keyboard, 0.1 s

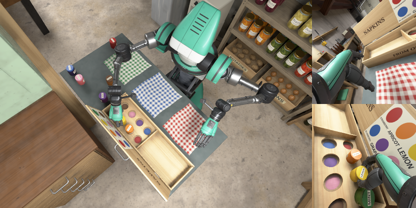R -160 1187 368, 0 100 -1, 1 -1 -100, 41, tips 15 16 124, 24 73 125, 6 71 126, -10 43 56, -22 42 51. L 297 1109 253, -19 94 -29, 49 35 80, 96, tips 15 12 123, 21 -106 124, 4 -106 125, -13 -107 122, -28 -104 102. Base. Camera 1264, 4 93 37, 100 -5 0

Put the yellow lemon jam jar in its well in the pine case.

R> f1 x15
